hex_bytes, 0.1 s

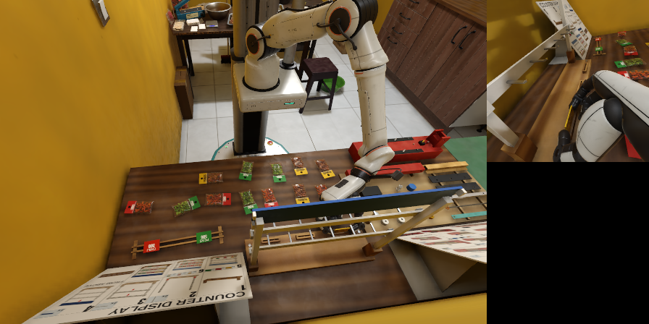R 325 710 247, 7 69 -72, -100 0 -9, 28, tips 23 32 155, 23 100 156, 9 63 97, -14 58 86, -31 57 78. Base. Camera 743, 1 79 61, 100 -1 0

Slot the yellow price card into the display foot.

800800800800800800D26800800800800800800800800800800800800800800800800800800
